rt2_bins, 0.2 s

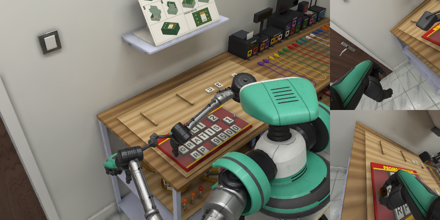R 454 139 891, 1 0 -100, 82 -57 0, 14, tips 14 27 124, 16 66 125, 7 45 63, -10 42 56, -22 42 51. L 416 417 982, -1 0 -100, -100 0 1, 25, tips 15 -19 125, 15 -74 125, 6 -44 75, -10 -40 66, -22 -39 60. Base. Camera -317 776 1898, 62 -48 -62, -64 -77 -5

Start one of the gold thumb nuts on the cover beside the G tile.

0 128 128 128 128 128 127 208 128 125 128 128 131 128 128 128 128 128 128 128 128 128 128 128 128 128 128 128 128 188 128 128 128 128 128 128 128 128 128 128 128 128 128 128 128 128 128 128
